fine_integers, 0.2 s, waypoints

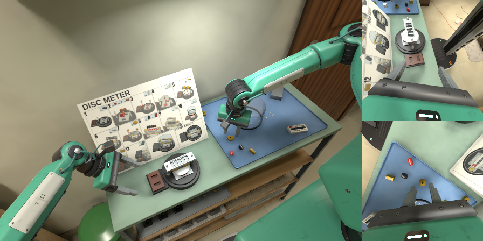R 494 -141 58, 0 0 -100, 76 65 0, 35. L 475 265 115, -29 -60 -74, -91 42 0, 88. Base. Camera 109 242 763, 59 -26 -76, -48 -87 -7
49424,-14103,5786,13223,28482,57,3471,47543,26483,11489,13301,-20880,5046,8800,0,0,0

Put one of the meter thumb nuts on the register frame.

49439,-14110,5773,13255,28475,81,3471,47645,25057,10058,14009,-19839,5862,8800,0,5,-1
